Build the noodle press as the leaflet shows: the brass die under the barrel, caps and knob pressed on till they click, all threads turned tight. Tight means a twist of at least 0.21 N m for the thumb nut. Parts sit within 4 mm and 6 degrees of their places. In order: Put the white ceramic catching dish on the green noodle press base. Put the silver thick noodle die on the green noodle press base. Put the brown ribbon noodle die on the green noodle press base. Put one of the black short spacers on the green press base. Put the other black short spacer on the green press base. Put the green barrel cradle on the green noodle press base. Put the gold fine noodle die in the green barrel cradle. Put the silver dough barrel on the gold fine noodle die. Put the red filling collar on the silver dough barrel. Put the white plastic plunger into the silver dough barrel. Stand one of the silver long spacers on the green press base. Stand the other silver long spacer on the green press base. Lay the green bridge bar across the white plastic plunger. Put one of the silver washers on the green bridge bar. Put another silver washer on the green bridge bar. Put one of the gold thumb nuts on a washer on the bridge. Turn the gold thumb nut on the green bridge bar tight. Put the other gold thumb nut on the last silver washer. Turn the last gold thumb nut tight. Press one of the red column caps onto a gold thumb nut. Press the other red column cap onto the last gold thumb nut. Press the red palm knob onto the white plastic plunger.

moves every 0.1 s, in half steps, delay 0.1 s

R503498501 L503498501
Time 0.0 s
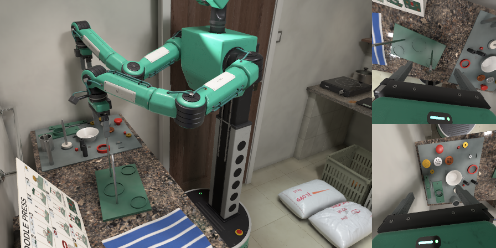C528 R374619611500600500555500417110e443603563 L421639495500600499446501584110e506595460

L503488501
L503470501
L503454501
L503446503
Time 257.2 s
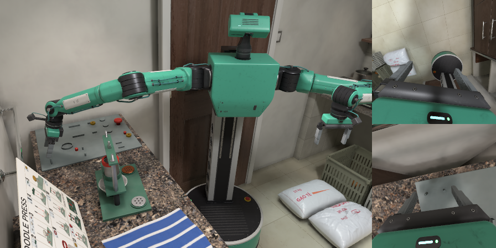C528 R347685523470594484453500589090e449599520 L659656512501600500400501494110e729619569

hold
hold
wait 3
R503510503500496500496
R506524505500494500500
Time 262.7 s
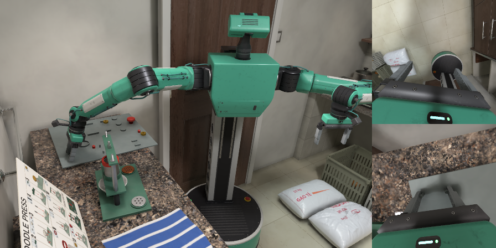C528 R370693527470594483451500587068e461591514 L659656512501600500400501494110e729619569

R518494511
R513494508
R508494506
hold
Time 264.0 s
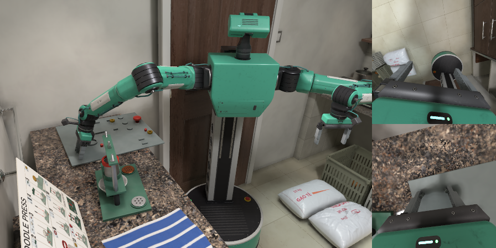C528 R379693531470594483453500588068e465588512 L659656512501600500400501494110e729619569

R538496522e521488493
R540496521500510500500e523490493
R540496521e521492493
R540498521502508499500e521492493
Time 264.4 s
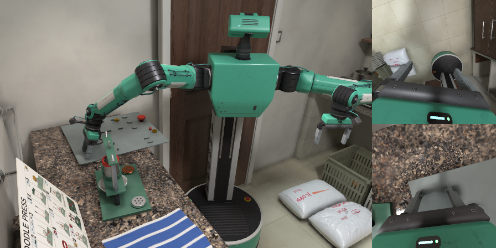C528 R387694535470594484455501589068e470585511 L659656512501600500400501494110e729619569

R540498519
R540498521502506499500
R538498520
R535498518502504499500
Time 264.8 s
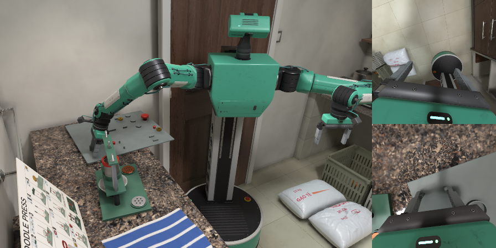C528 R394694538469594485458501591067e473584510 L659656512501600500400501494110e729619569

R533502517
R531498518500504500500
R524496516e510494499
R518496511500500500490e508496500
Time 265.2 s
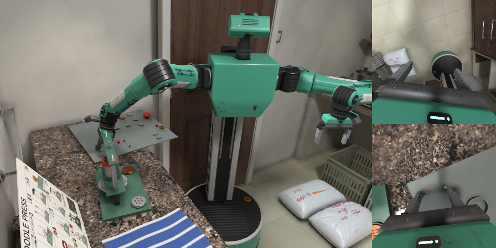C528 R401694541469594486460500592065e477583509 L659656512501600500400501494110e729619569

R513502508502498499460e508500498
R506502506502498499460
R501500504500500500465
R498498501
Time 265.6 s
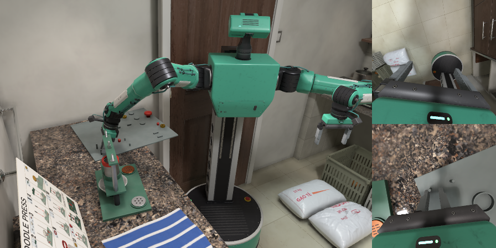C528 R404694541469594487460500592017e478583509 L659657512501600500400501493110e729620569

hold
hold
hold
hold
R501498502
